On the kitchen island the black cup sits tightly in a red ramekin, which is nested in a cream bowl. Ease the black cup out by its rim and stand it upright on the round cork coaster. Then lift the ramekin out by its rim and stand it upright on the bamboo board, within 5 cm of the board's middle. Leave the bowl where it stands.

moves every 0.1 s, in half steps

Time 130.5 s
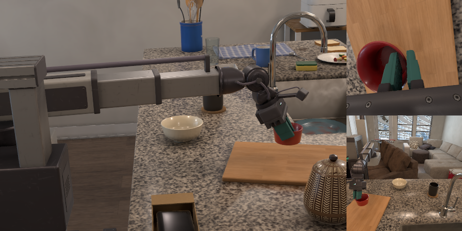C518 R576643629548587498473513405012e528600626

R500502500
R500510500e499512502
R500526500e499526502
R500544500e501540502
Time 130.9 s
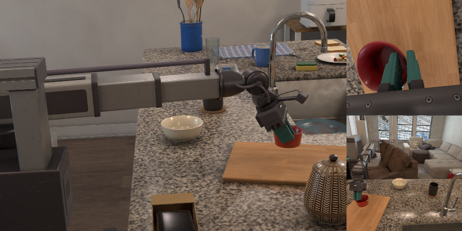C518 R576646629548587498473513405012e528602626

R500554500e502548501
R500558500e502550501
R498554501e501548502
R498544501e496546501
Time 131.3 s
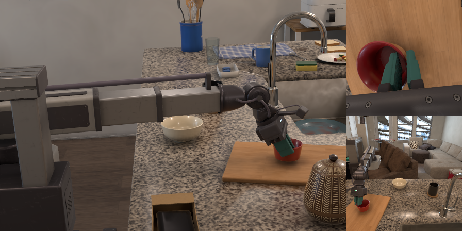C518 R576656629548588498473513405012e528612627

R500526500e496528501
R500508500
hold
hold
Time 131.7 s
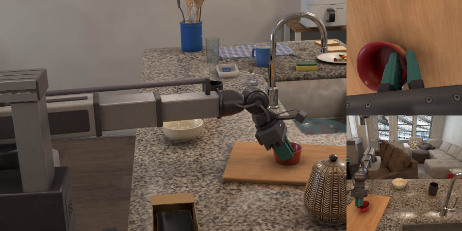C518 R576658629549587499473513405012e527616626

hold
R500500500500502500533
hold
hold
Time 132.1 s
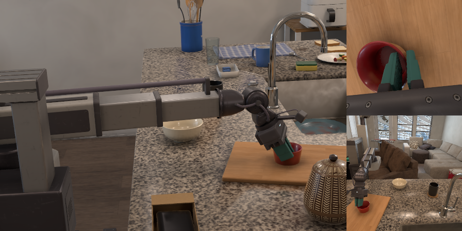C518 R576658629549587498472513405012e527616627

hold
hold
hold
hold
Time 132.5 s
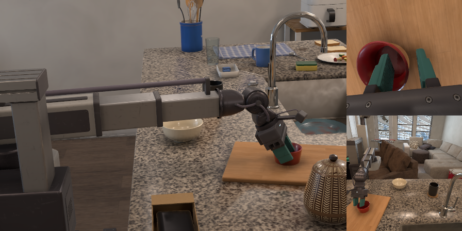C518 R576658629549587498472513405043e527616627

hold
hold
hold
R500498500
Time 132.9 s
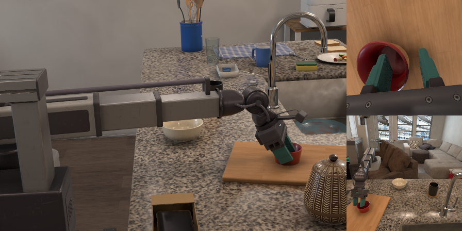C518 R576658629549587498472513405045e527616627

R500488500e502488499
R500472500e502470499
R500454500e500458500
R500442500e496452501
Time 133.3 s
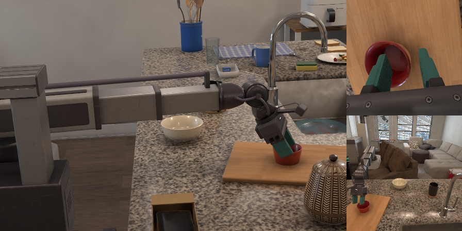C518 R576652629549587498472513405045e527611627

R500438500e496450501
R500440500e498452501
R500442500e500452500
R500444500e500452500
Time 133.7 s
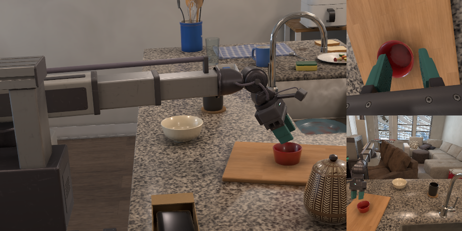C518 R576642629550587498473514405045e527601627

R500450500e504452501
R500462500e506460500
hold
hold
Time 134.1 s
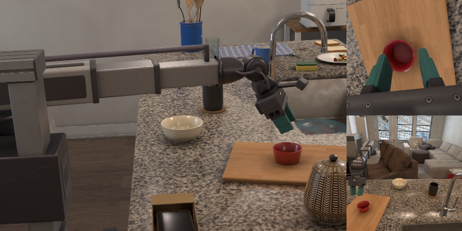C518 R576636629549587498472513405045e527593627

hold
hold
hold
hold
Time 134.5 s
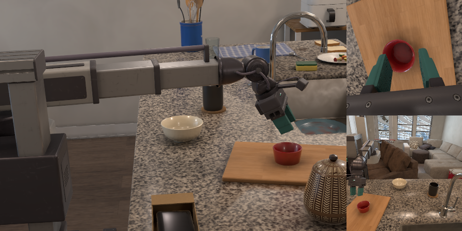C518 R576636629549587498472513405045e527593627

hold
hold
hold
hold
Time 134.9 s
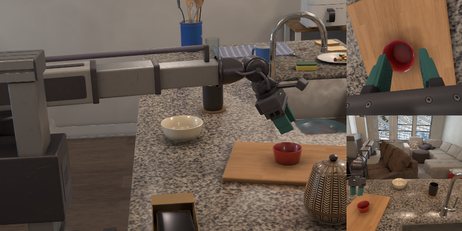C518 R576636629549587498472513405045e527593627

hold
hold
hold
hold
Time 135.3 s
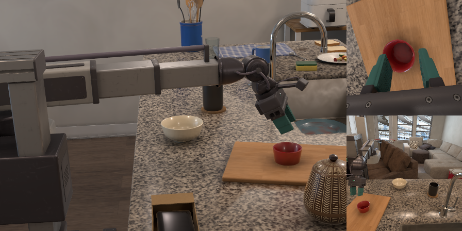C518 R576636629549587498472513405045e527593627

hold
hold
hold
hold
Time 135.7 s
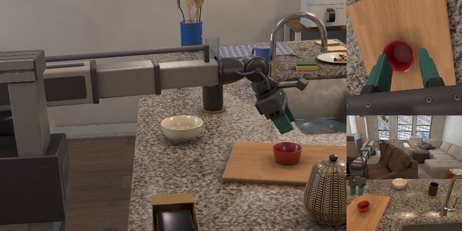C518 R576636629549587498472513405045e527593627

done
